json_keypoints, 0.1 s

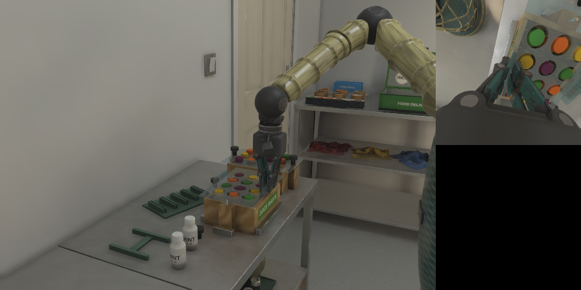R 561 -243 936, 1 1 -100, 99 -14 0, 7. Base. Camera 316 844 1399, 33 -90 -30, -94 -34 -1
{"arm": {"points": [560.3, -244.2, 1056.2, 547.3, -241.6, 936.1, 574.5, -245.4, 936.3]}, "base": [0.0, 0.0, 0.000]}

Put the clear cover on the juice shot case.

{"arm": {"points": [560.4, -243.7, 1049.9, 551.3, -241.7, 929.8, 571.2, -244.4, 930.0]}, "base": [-0.1, 0.0, 0.000]}
